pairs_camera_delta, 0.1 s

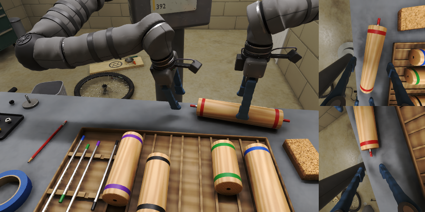R 61 -27 692, 29 59 75, -28 80 -53, 48. L 254 -9 628, 4 78 63, -30 61 -73, 99. Camera 475, -5 -77 -63

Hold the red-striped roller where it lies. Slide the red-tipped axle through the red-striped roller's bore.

R: position x=-19 y=-37 z=-22 rotation rx=+0.1 ry=-0.1 rz=+0.0 grip=+40 | L: position x=-2 y=-37 z=-30 grip=+25
